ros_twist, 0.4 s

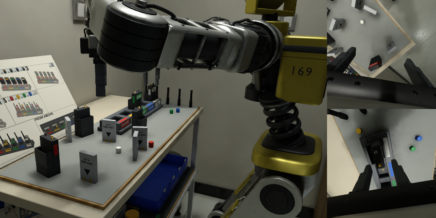R 554 -217 941, 0 -1 -100, -99 -16 0, 44. L 350 335 1040, 0 0 -100, -64 76 0, 110. Base. Camera -106 835 1180, 47 -84 -28, -87 -50 4

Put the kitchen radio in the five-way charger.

right_twist: {linear: {x: -0.090, y: 0.199, z: 0.033}, angular: {x: 0.01, y: 0.00, z: 0.05}}
right_gripper: {position: 0.044}
left_twist: {linear: {x: 0.000, y: 0.000, z: 0.000}, angular: {x: 0.00, y: 0.00, z: 0.00}}
left_gripper: {position: 0.110}
cmd_vel: {linear: {x: 0.000, y: 0.000}, angular: {z: 0.000}}
